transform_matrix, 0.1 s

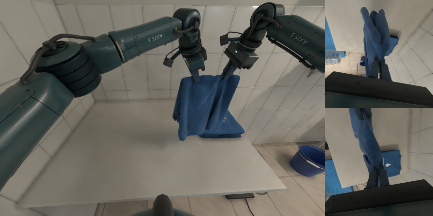R 598 -265 1223, 28 16 -95, 94 17 31, 7. L 575 -137 1224, 32 -36 -87, 95 15 29, 6. Base. Head 0 36. Camera 117 0 1406, 81 0 -59, 0 -100 0
right matrix: -0.207 0.937 0.283 0.598 0.973 0.168 0.158 -0.265 0.100 0.308 -0.946 1.223; gripper: 0.007
left matrix: -0.025 0.945 0.325 0.575 0.921 0.148 -0.359 -0.137 -0.388 0.290 -0.875 1.224; gripper: 0.006
base: 0.000 0.000 0.000
head: 0.001 0.629

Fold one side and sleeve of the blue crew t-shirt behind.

right matrix: -0.208 0.937 0.283 0.598 0.973 0.168 0.157 -0.265 0.100 0.308 -0.946 1.224
left matrix: -0.027 0.945 0.325 0.575 0.921 0.150 -0.359 -0.137 -0.388 0.289 -0.875 1.225; gripper: 0.005
head: 0.003 0.629
